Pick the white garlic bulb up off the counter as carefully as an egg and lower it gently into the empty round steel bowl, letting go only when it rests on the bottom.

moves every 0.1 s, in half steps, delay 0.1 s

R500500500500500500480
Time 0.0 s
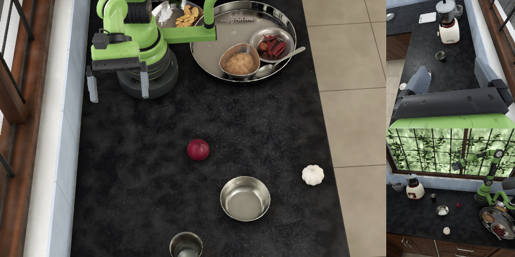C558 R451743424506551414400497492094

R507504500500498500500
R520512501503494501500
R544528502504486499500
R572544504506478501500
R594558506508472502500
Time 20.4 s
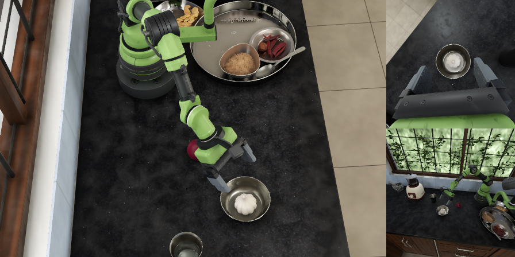C558 R512806411550577460437500422090

hold
hold
hold
hold
hold
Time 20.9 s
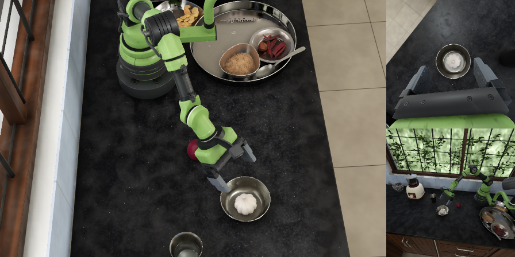C558 R512806411550577460437500422090

done
